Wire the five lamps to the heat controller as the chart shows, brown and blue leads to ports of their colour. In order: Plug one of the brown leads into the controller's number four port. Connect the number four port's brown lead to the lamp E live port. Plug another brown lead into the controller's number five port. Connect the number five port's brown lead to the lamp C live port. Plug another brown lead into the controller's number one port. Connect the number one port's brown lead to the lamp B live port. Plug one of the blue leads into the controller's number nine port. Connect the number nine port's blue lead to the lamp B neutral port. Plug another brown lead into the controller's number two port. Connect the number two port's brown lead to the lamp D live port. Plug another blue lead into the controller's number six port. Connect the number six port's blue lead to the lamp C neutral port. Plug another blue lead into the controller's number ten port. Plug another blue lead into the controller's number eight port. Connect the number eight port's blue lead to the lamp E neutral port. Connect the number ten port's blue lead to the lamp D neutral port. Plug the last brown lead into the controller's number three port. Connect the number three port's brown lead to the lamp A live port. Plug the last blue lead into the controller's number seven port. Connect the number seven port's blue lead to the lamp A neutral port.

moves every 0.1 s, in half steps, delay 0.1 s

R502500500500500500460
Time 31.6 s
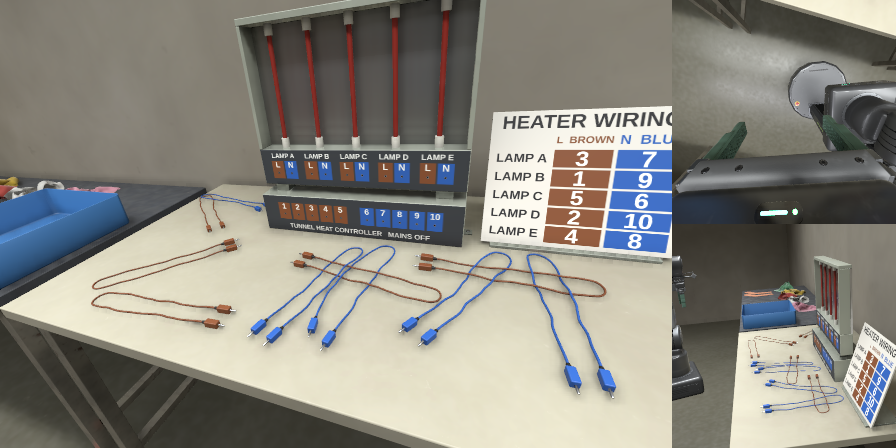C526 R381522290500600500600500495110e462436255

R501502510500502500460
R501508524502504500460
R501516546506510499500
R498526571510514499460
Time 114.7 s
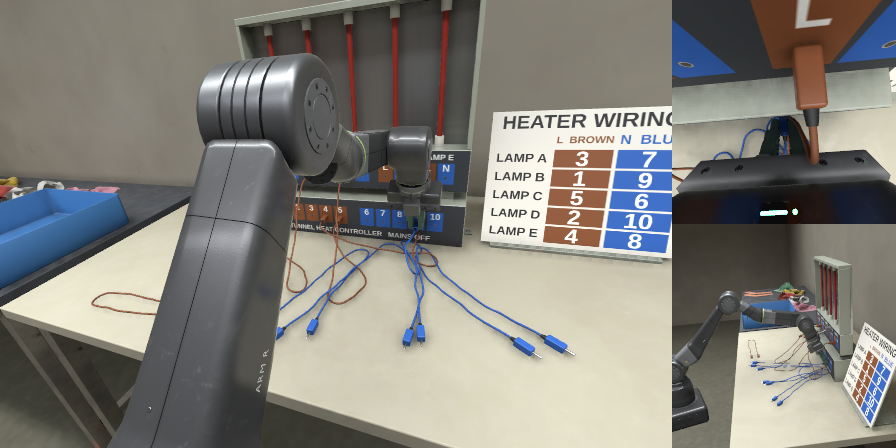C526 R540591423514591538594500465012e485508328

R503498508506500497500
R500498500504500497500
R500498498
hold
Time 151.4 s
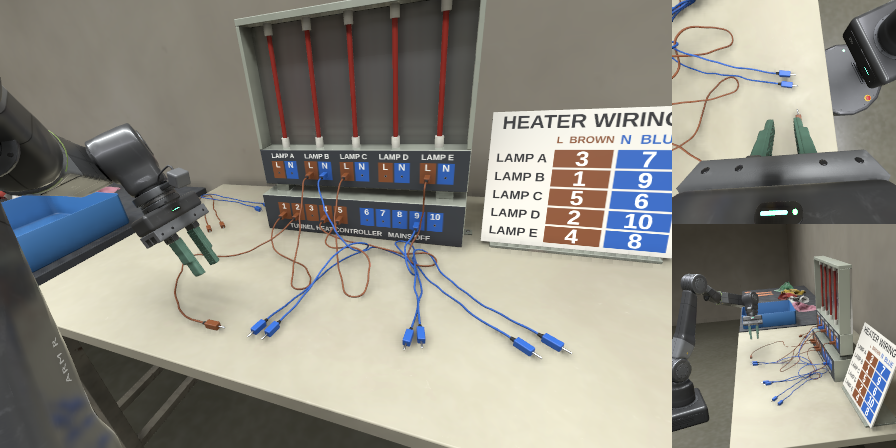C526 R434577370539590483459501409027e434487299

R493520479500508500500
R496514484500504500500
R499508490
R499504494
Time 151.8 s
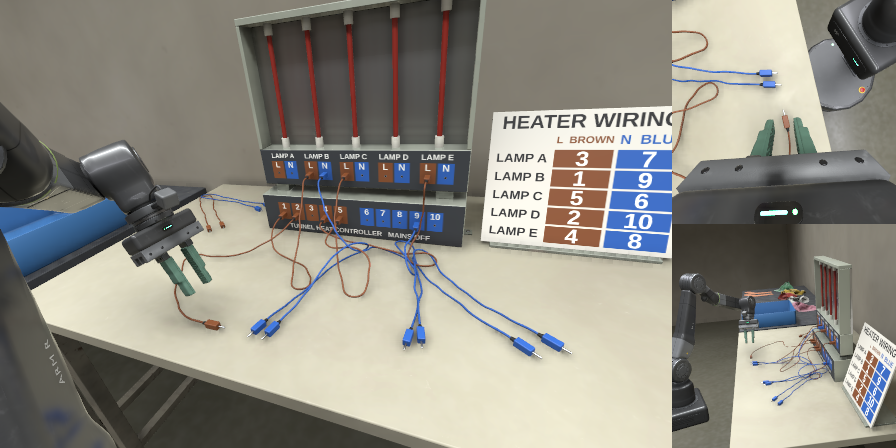C526 R432582365538591480453500412027e434487298

hold
hold
hold
R502514500500498500500
R500532500500492500500
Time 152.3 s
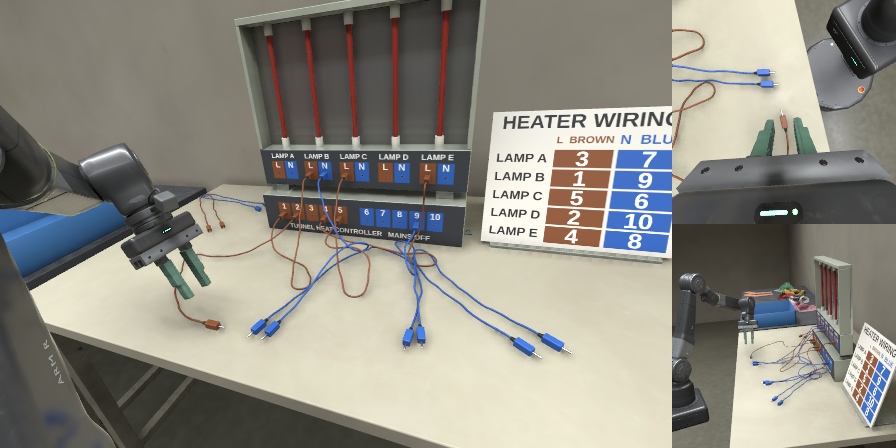C526 R431583364537591480453500412027e433487298

R498552500500486500500
R498566498500482500500
R500564498500484500500
R502554498500488502500
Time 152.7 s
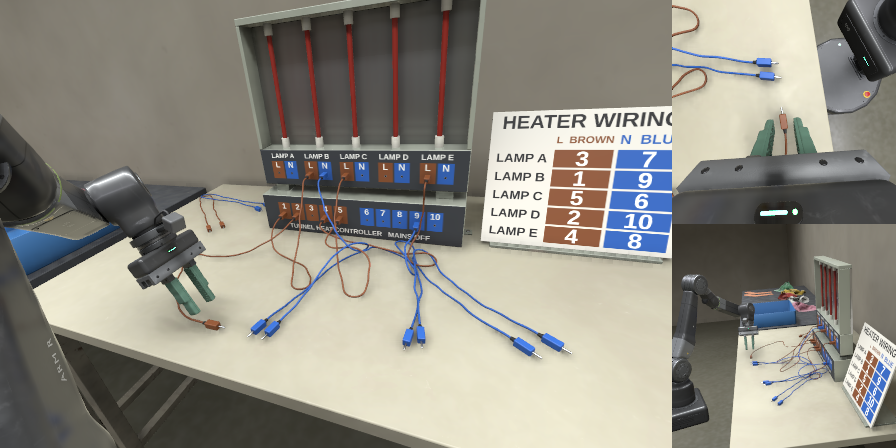C526 R431596365540590484463500407027e430490303

R504536497
R504518497
R504506497502500500500
hold
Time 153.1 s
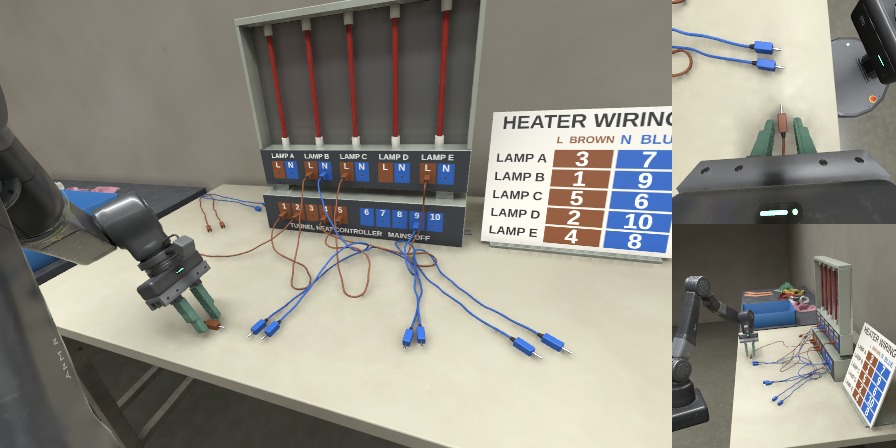C526 R431603364540591485466499406027e429491305

hold
R500498500500500500473
hold
hold
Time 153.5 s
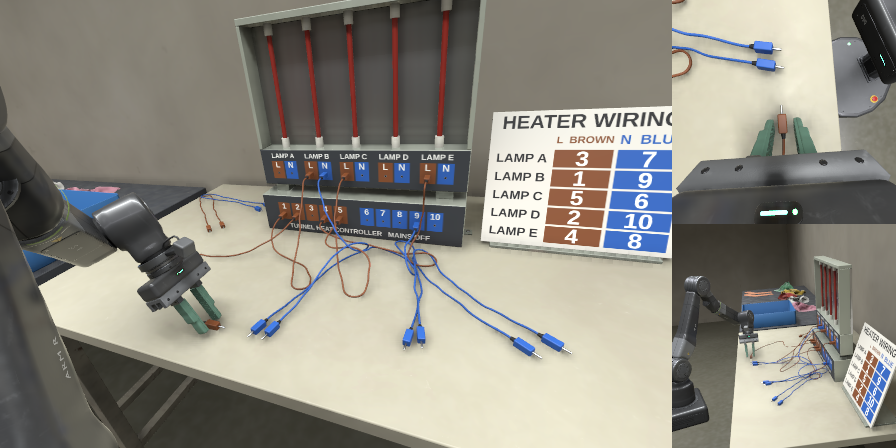C526 R431603364540591486466500406027e429491305

hold
hold
hold
hold
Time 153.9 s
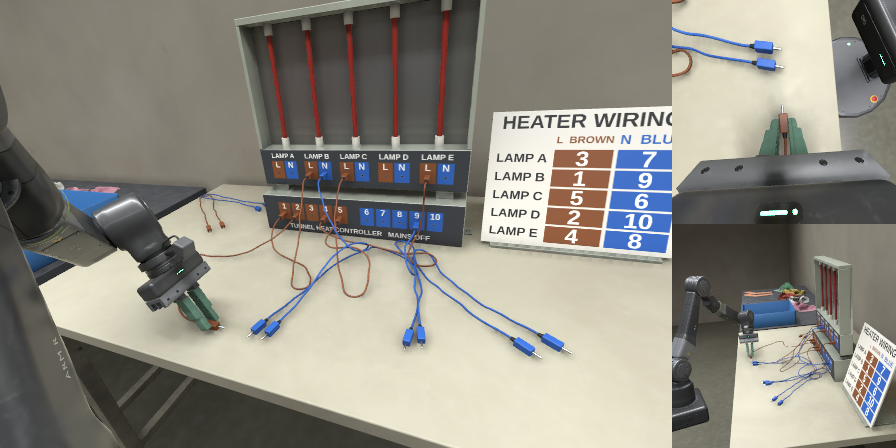C526 R431603365540591486466500406012e428491305

hold
R502488498
R504476497500498500500
R506456501500496500500
R513440508500490500500
R531430518500480500500
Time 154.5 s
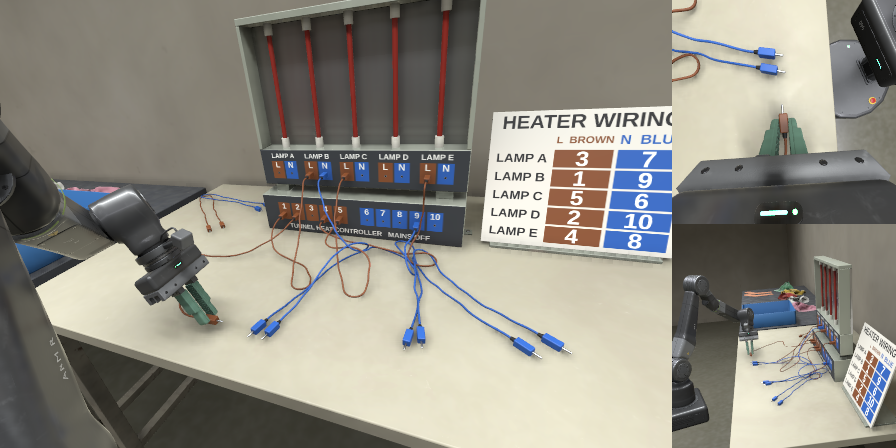C526 R432597365540591486468500405012e430490302

R551428531500470500500
R573436544500460500500
R589446554500452498500
R600458561502448498500
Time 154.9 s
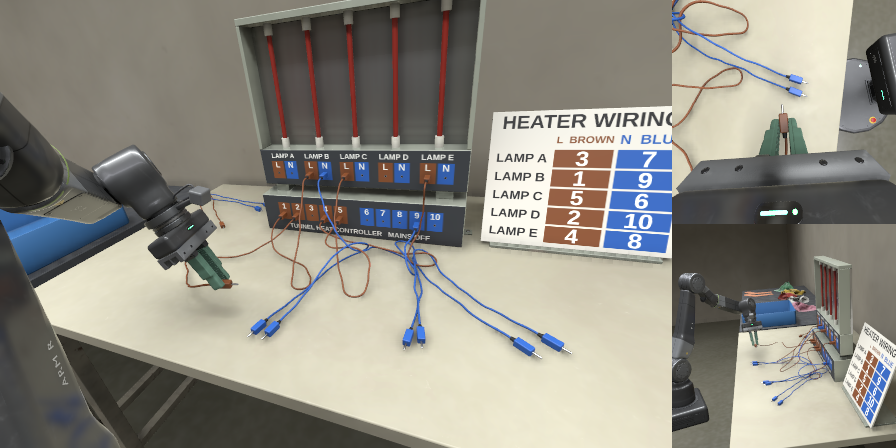C526 R445581373542591497495499400012e440485296

R606466562502448498500
R608472563502446498500
R608474563502446500500
R608474563502446500500
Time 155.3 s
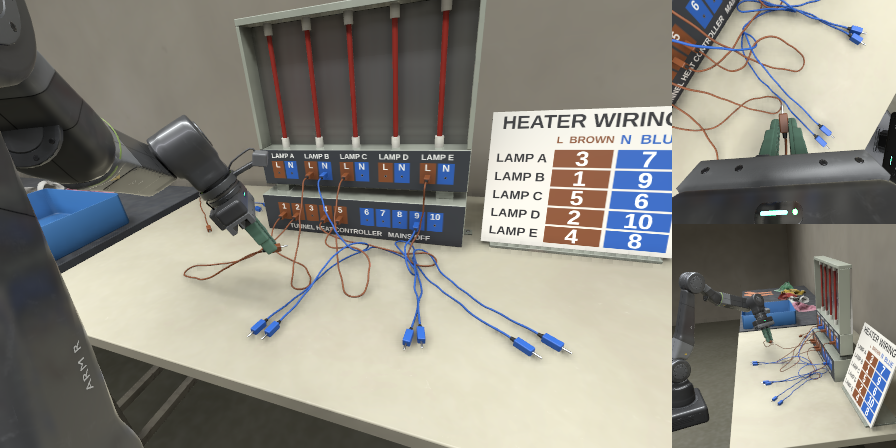C526 R465575386541590512530499405012e446484295

R608474563502446498500
R608476563502446498500
R608476563502446500500
R606476562502448500500
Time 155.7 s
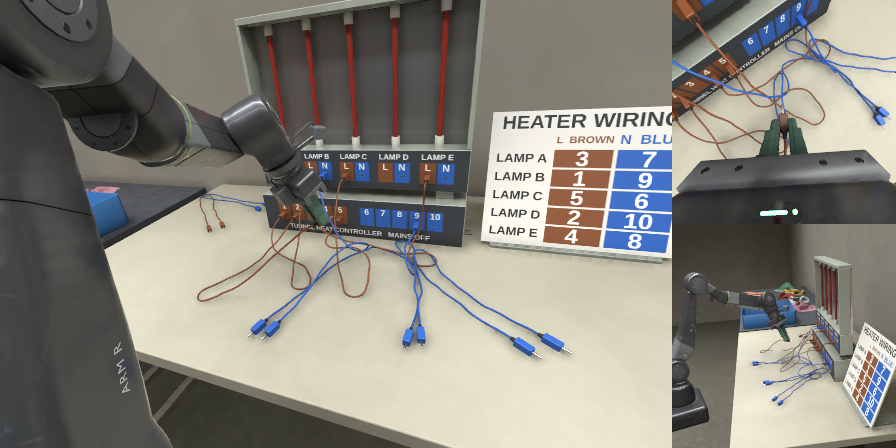C526 R489569400533590528566500425012e456485299

R600476561502450500500
R585480561502458498500
R569484557502468498500
R545490546502478500500
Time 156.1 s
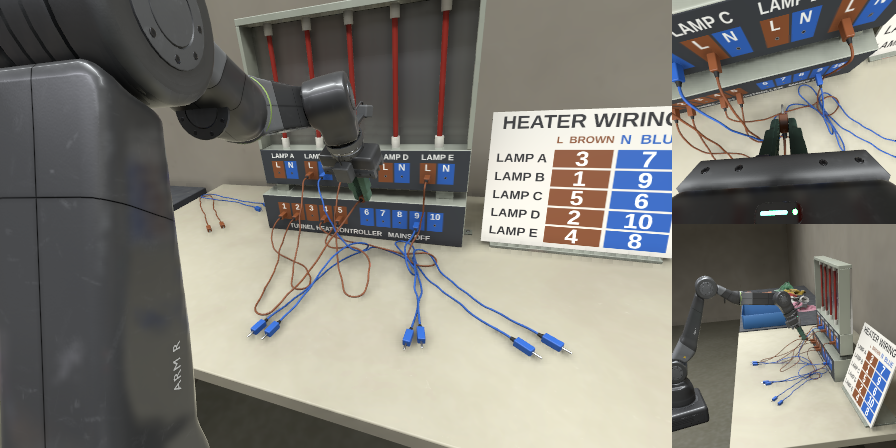C526 R511564414520590538589500454012e466490308

R527494533502488500500
R513496522500494500500
R506498515500498500500
R503498508
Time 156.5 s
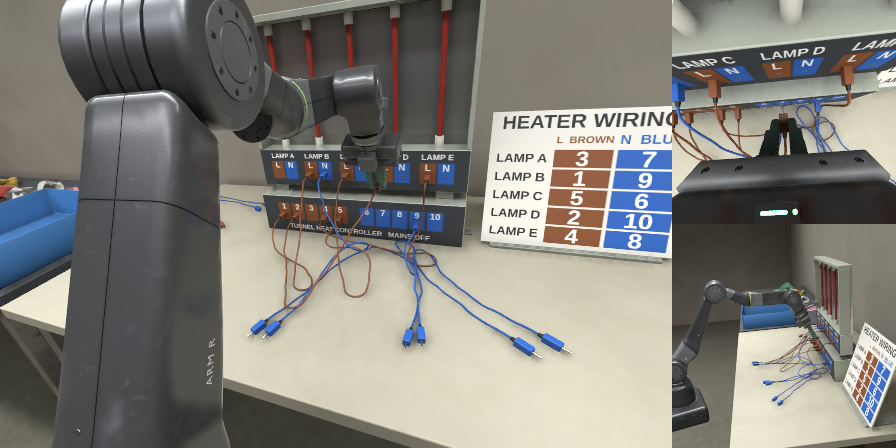C526 R519563423515590541593500464012e471495316

R500496502
hold
hold
hold
hold
